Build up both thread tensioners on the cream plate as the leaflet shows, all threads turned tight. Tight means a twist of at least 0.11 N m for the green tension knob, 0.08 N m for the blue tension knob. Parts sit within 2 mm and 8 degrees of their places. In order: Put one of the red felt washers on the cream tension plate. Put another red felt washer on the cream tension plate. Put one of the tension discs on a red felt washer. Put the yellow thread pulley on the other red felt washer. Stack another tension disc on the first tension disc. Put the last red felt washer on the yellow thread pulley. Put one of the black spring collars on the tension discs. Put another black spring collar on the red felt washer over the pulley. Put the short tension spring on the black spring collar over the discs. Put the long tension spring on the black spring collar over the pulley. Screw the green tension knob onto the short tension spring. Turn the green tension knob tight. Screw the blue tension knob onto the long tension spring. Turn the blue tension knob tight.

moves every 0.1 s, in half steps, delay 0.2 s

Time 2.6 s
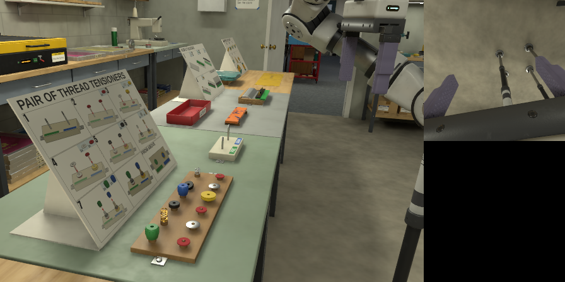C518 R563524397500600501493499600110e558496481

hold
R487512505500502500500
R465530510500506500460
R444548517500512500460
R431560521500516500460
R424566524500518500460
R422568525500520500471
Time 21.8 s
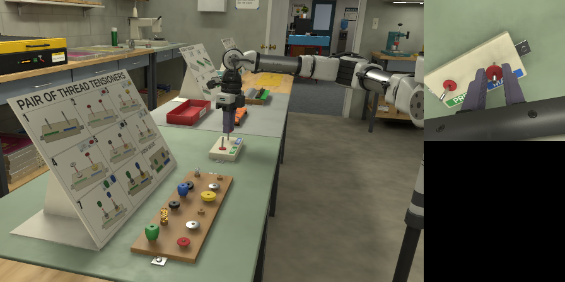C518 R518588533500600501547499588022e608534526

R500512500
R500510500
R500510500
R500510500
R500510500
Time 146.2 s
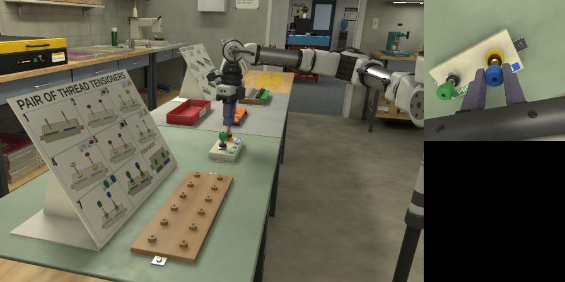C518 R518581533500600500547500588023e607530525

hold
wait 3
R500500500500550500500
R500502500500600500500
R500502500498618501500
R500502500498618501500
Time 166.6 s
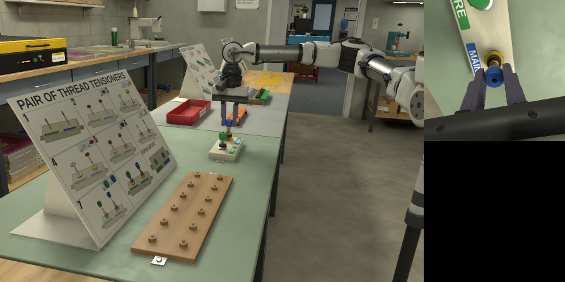C518 R518583533501600501408500539024e608522524

R498500501499608503510
R498500501499576503509
R498500501499542503500
R500500500501520502500
R500500500500506500500
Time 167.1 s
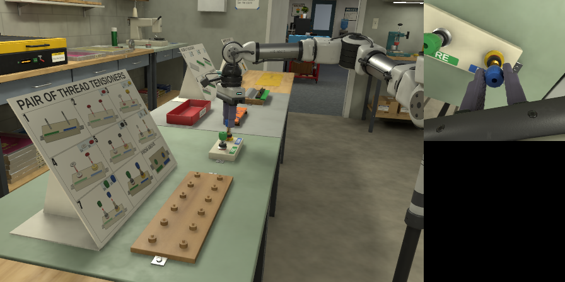C518 R518583533500600500461500592032e607519524

R500500500
hold
hold
hold
R500500500500450500500
R500500500502400499500
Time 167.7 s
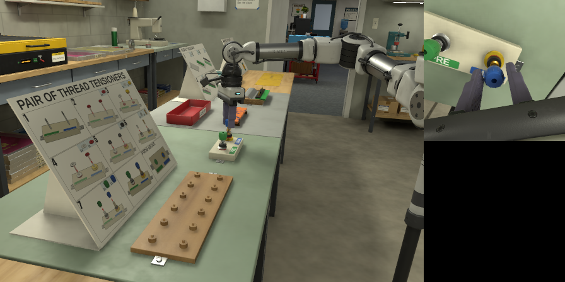C518 R518583533500600500466500594033e608519524

R500500500502384499500
R500500500500384500500
R500500500500382500500
R500500500502382499500
R500502500502382499500
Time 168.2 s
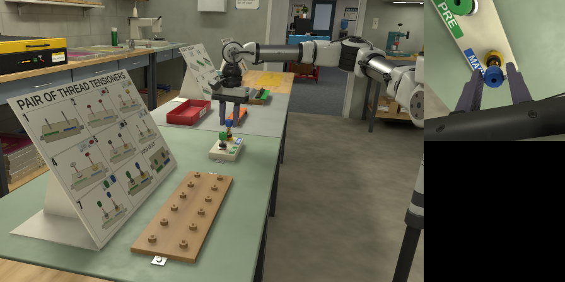C518 R518582533500600500402500519033e608522524

R500500500500382500500
R500500500500382500500
R500500500503382501500
R500500500503382501500
R500500500500382500500
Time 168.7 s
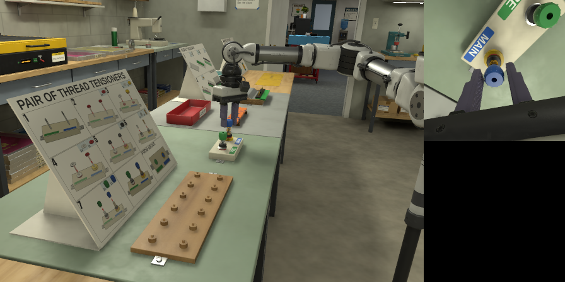C518 R518583533500600500431501428033e608524525

R500500500500382500500
R500500500502382499500
R500500500502382499500
R500500500500382500500
R500502500500382500500
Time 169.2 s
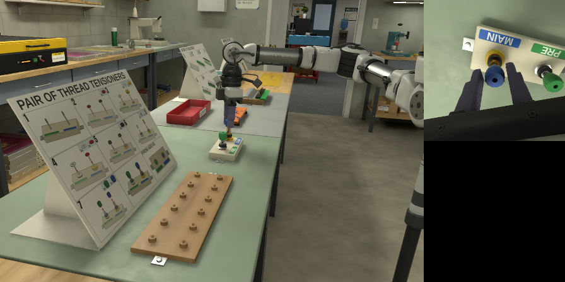C518 R518582533500600501535501406033e608527525

R500500500502382499500
R500500500502382499500
R500500500500384500500
R500500500500384500500
R500500500502382499500
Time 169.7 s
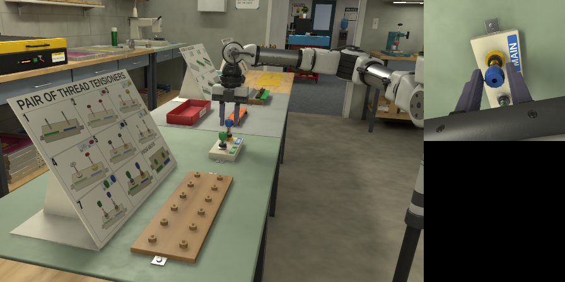C518 R518583533500600501599500490033e608529525

R500500500502382499500
R500500500500388500482
R500500500500420500500
R500500500500456500500
R500500500500480500500
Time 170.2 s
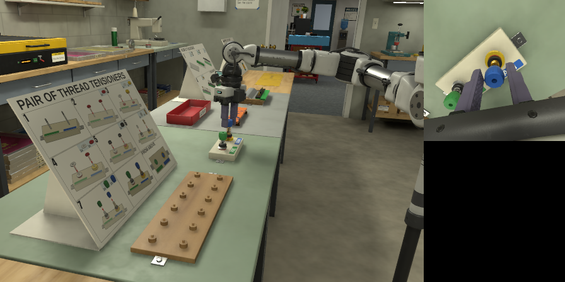C518 R518583533500600500558500581033e608530525

hold
hold
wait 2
R500500500500544500500
R500500500500588500500
R500500500500604500500e500500500
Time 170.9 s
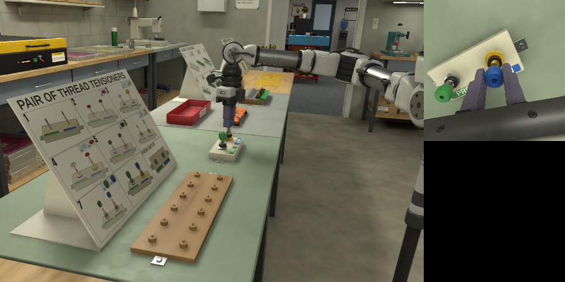C518 R518583533500600500547500589023e607530525

R500500500500604500500
R500500500498604501500
R500500500498604501500
R500500500498604501500
R500500500498604501500
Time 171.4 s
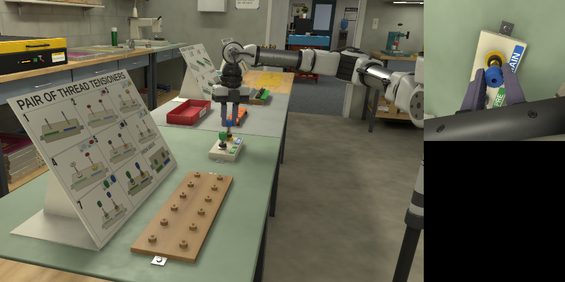C518 R518583533500600501599500517023e608530525

R500500500498606501500e498502501
R500500500500606500500
R500500500500604500500
R500500500501604502500
R498500501501604502500
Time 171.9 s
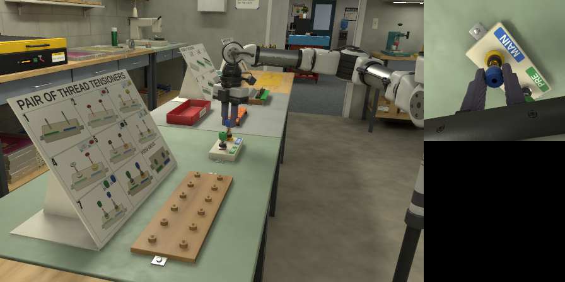C518 R518583533501600500568500427023e607529525

R498500501498604501500
R498500501498604501500
R498500501500604500500
R498500501500604500500
R498500501501604502500e500498500
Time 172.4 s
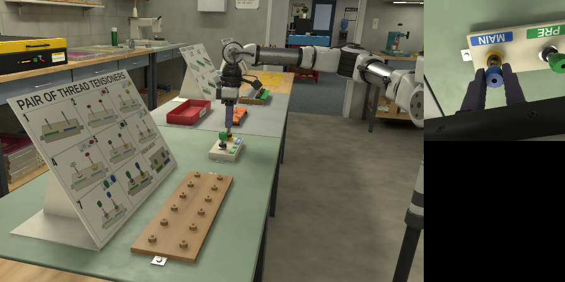C518 R518583533500600500477500403023e608526525

R498500501501604502500
R498500501498602501500
R498500501498580501500
R500500500498558501500
R500500500500548500500
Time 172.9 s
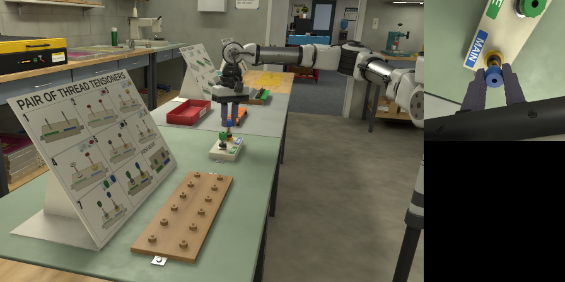C518 R518583533500600501406501465023e608525525

R500500500500546500500
R500500500499546503500
R500500500499546503500
R500500500498546501500
R498500501498546501500
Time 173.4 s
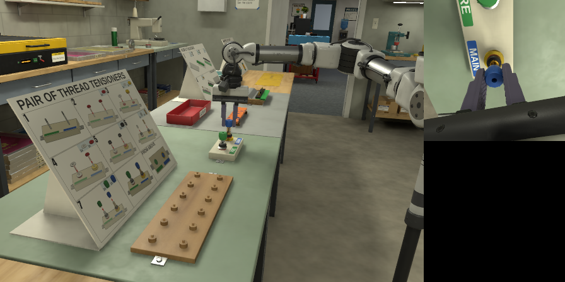C518 R518583533501600501401500513023e608523524

R498500501501546502500
R498500501501544502500
R500500500500490500500
hold
hold
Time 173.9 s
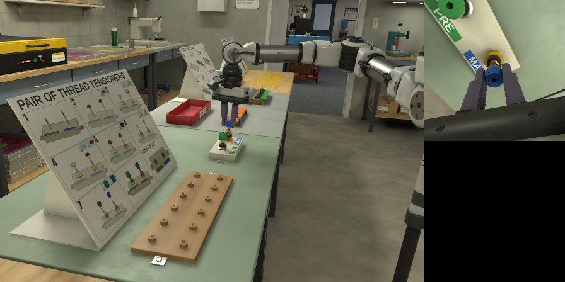C518 R518583533501600501415500553023e608521524

hold
hold
R500500500500512500500
R500500500500526500500
R500500500500532500500
R500500500500532500500
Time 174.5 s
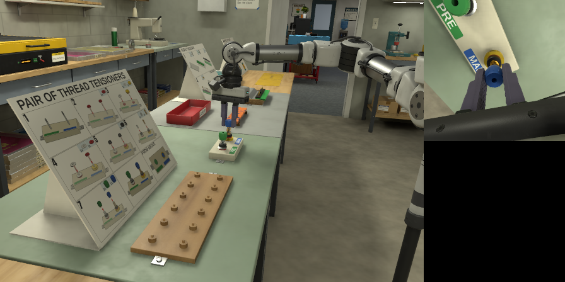C518 R518583533501600501411500545023e608522524

R500500500500520500500
hold
hold
R501500502500504500511
hold
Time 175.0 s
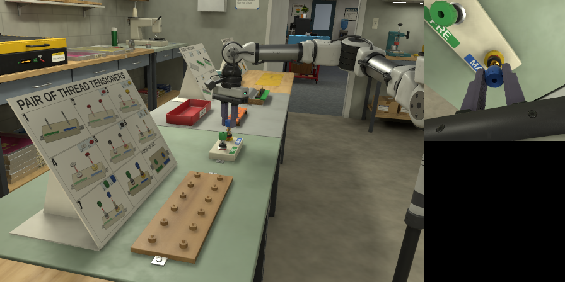C518 R518583533501600501421500562023e607521524

hold
hold
hold
hold
R499496498500500500516
R499476498
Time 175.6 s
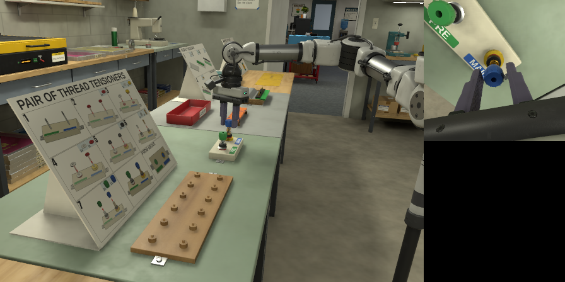C518 R518583534501600501422500563034e607521524

R501452497
R508430497
R518418496
R535418492
R551426487
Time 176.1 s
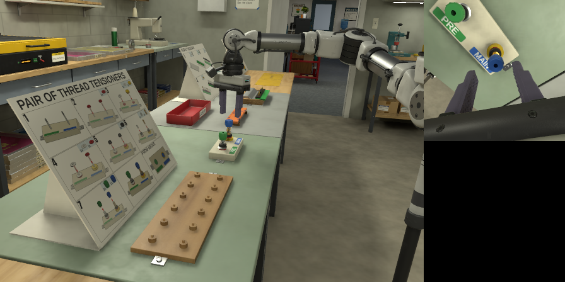C518 R519571533501600501422500563050e608516523

R554440486
R552452486
R543466490
R530478494
R516488497
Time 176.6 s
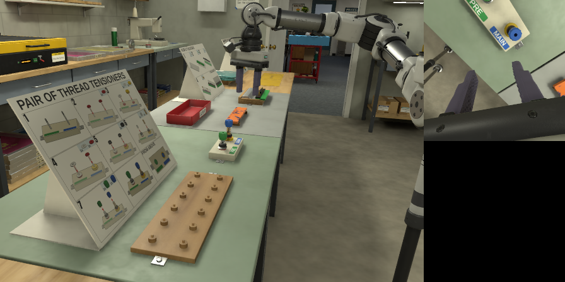C518 R532554530500600501422500563050e620506521

hold
hold
hold
hold
hold
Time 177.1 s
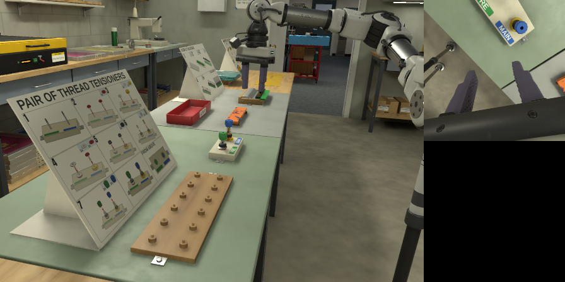C518 R535551529501600501422500563050e624504521

hold
hold
hold
hold
hold
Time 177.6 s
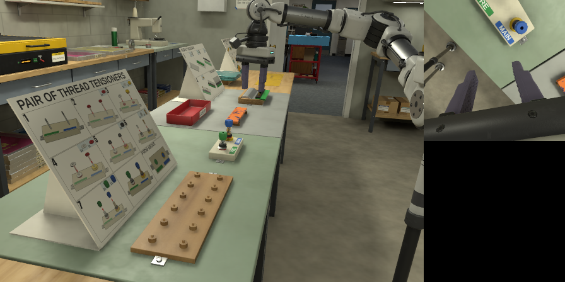C518 R535552529501600501422500563050e624504521

done
